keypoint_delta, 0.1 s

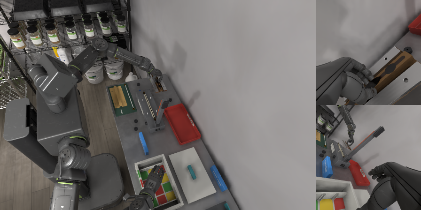R 41 936 267, 17 89 42, 34 -45 83, 81, tips 13 -11 103, 18 89 104, 3 89 105, -11 90 102, -24 88 86. L 64 1029 983, -2 100 2, -94 -1 -35, 12, tips 12 -28 103, 20 -52 105, 5 -53 104, -8 -36 47, -18 -35 43. Base. Camera 1978, 5 80 59, 100 -7 0

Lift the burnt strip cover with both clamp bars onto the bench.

R500500500t500500500i500500500m500500500r500500500l500500500 L505532519512500506490499498t504470484i497516493m499515493r500500500l500500500
